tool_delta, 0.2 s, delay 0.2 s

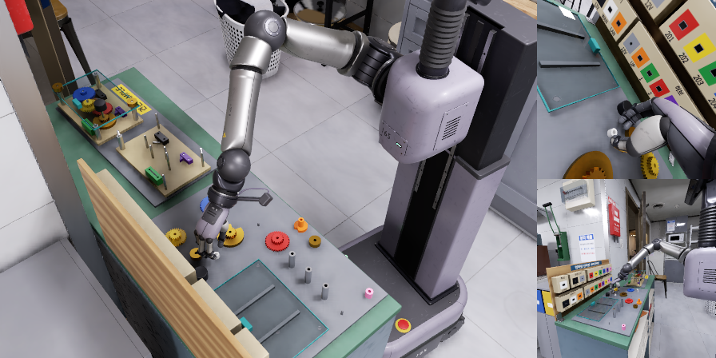R -121 1015 725, 0 100 0, -57 0 -82, 20, tips 13 23 104, 20 56 106, 5 55 105, -8 34 55. Base. Camera 1054, 0 74 68, 100 0 0

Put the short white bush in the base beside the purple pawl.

R500500510500500500498t500502500i500497500m500498500r500500500 B500500500
